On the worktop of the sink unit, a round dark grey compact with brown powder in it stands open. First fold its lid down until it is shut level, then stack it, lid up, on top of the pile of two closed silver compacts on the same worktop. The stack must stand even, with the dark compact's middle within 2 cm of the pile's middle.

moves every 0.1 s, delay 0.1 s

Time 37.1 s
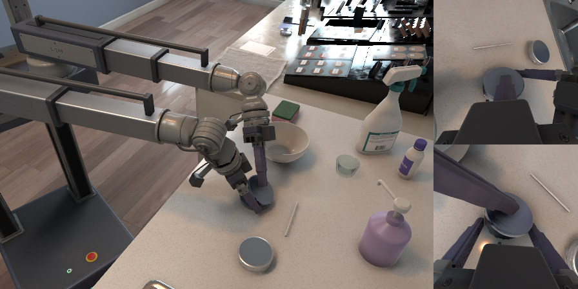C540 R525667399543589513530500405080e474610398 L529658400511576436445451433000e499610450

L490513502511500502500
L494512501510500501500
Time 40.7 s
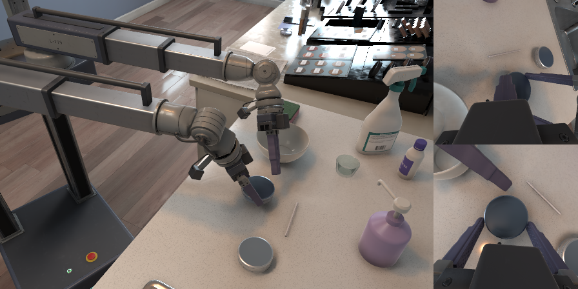C540 R526660398545589513529500404078e473604397 L539652405511575435444451433000e509604454

R493490456502513492500
R492491444501516493500
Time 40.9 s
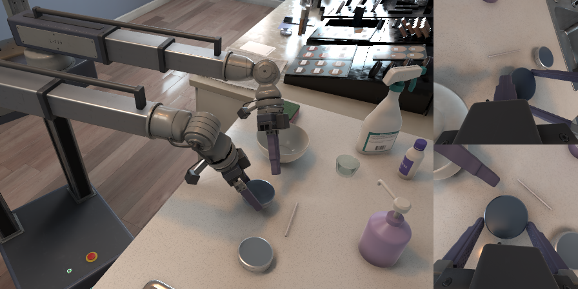C540 R525658390550586511521500402078e469604391 L539652405511575435444451433000e509604454

R491494438500518496500
R491497438500518498500
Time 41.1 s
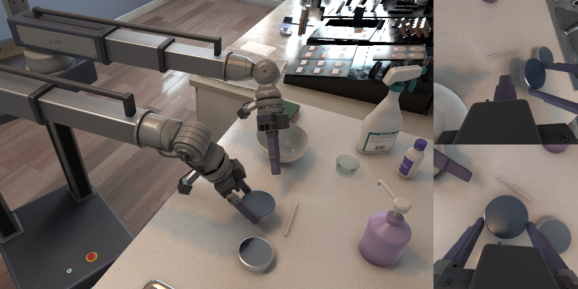C540 R523657378554584505509500400078e466604384 L539652405511575435444451433000e509604454

R493499446500516500500
R494500456500513502500
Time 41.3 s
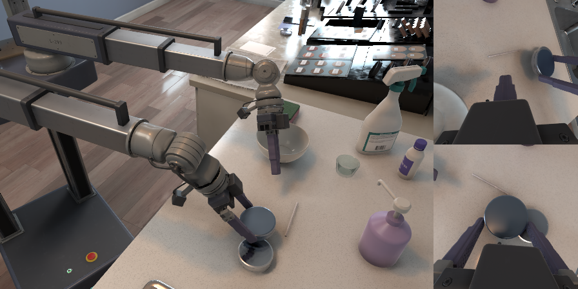C540 R522657366554584499498500400078e465604377 L539652405511575435444451433000e509604454

R496503471500509504500
R496505482500506505500 L499498500
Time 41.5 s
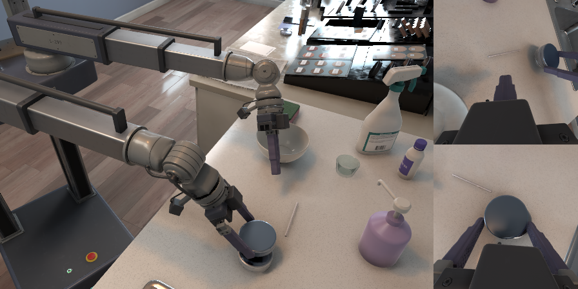C540 R521658360552585496491500400078e466604373 L539652405511575435444451433000e509604454

R497505492500503506500
R498504497500501505500
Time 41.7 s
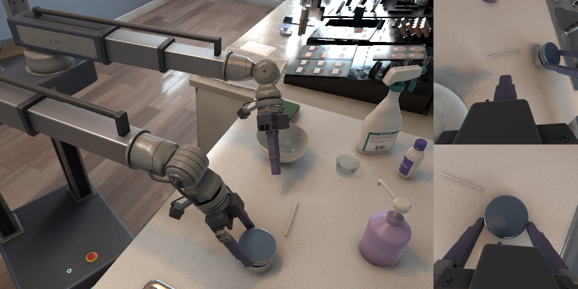C540 R521659358548587494488500401078e468604372 L539652405511575435444451433000e509604454

hold
hold
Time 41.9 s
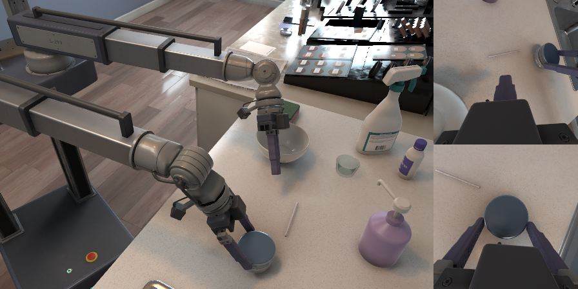C540 R521660357546589494488500401078e469604372 L539652405511575435444450433000e509604454

L499498500
hold
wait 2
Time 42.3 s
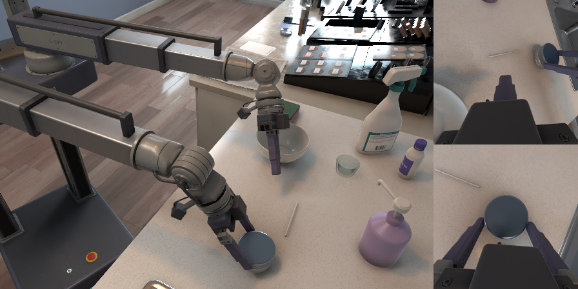C540 R521660358546589494488500401078e469604372 L540652405511575435444450433000e509604454

R499500500501500501500
R499500500501500502500
R499500500
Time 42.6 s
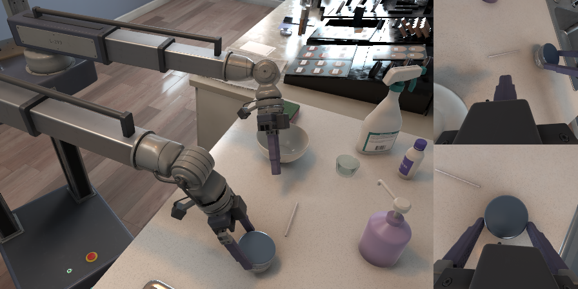C540 R521660358545589495488500401078e470604371 L540652405511575435444450433000e509604454

hold
hold
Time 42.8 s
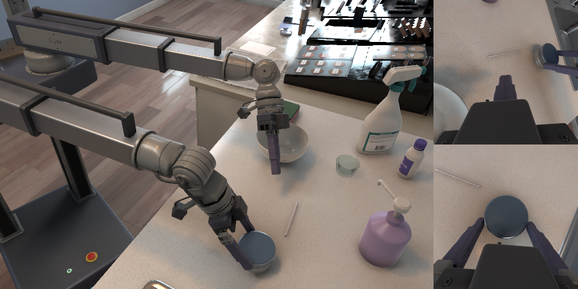C540 R521660358545589495488500401078e470604372 L539652405511575435444450433000e509604454

R499499500500500500500
hold
hold
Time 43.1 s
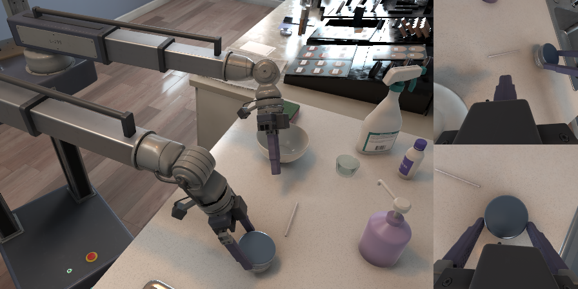C540 R521660358545589495488500401078e470604372 L540652405511575435444450433000e509604454

hold
R499498500500500500500
hold
hold
hold
R499499500500500500510
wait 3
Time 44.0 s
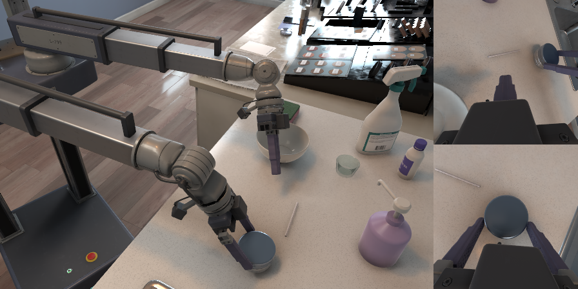C540 R521660358545589495488500401078e470604372 L540652405511575435444450433000e509604454

hold
hold
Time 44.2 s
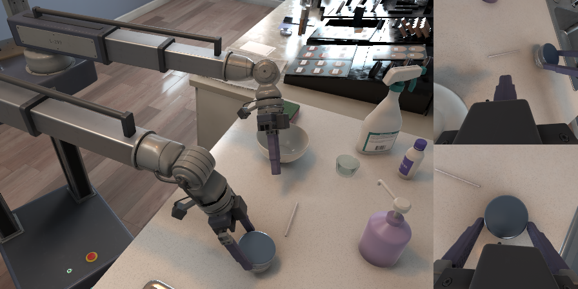C540 R521660358545589495488500401080e470604372 L540652405511575435444450433000e509604454

R497500500500500502500
R493501501501500503500
R482499502500500500500
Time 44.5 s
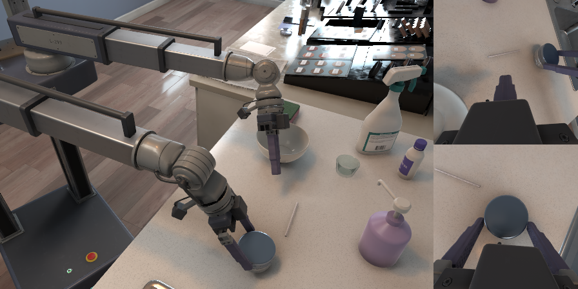C540 R521661358544590495488500401080e470604372 L540652405511575435444450433000e509604454

R470494503500500496500
R460488505499500490500
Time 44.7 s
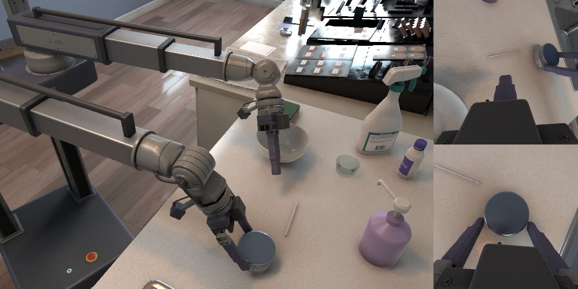C540 R517661358544590495488500401080e464604372 L540652405511575435444450433000e509604454

R456483506498500487500
R460484506498500488500
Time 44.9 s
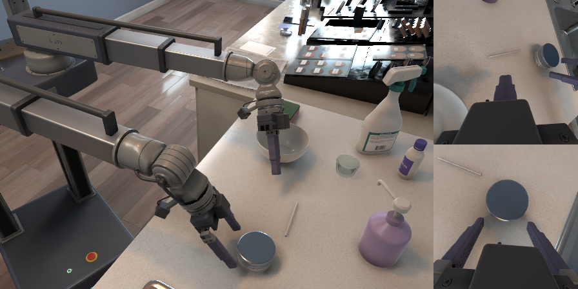C540 R509658359550586494488500401080e451604375 L540652405511575435444450433000e509604454

R470488504499500491500
R484493502
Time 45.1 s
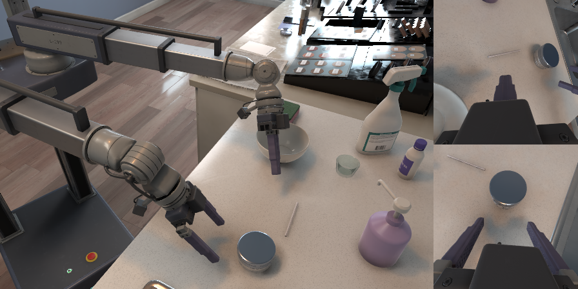C540 R501656360557582493488500401080e442604376 L539652405511575435444450433000e509604454

R494496500500500498500
hold
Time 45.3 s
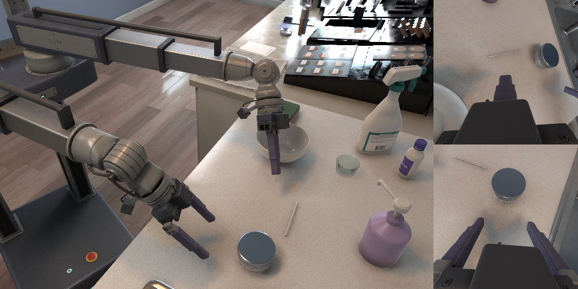C540 R499655360559580493488500401080e439604377 L539652405511575435444450433000e509604454

hold
R499499500
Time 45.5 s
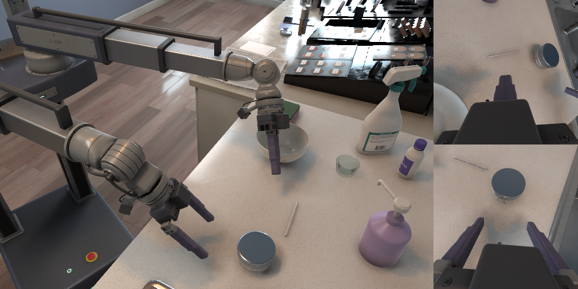C540 R499655360560580493489500401080e439604376 L540652405511575435444450433000e509604454

hold
hold
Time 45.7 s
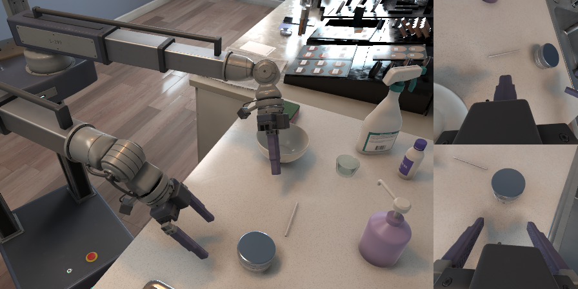C540 R499655360559580493488500401080e439604376 L540652405511575435444450433000e509604454

hold
hold
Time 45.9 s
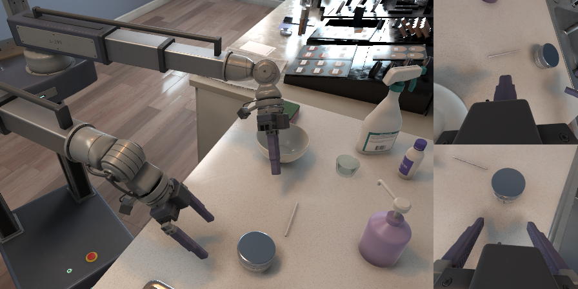C540 R499655360559580493488500401080e439604376 L539652405511575435444450433000e509604454

hold
hold
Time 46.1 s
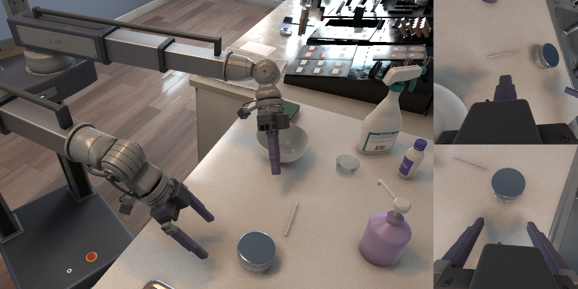C540 R499655360559580493488500401080e439604376 L539652405511575435444451433000e509604454

hold
hold
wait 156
done
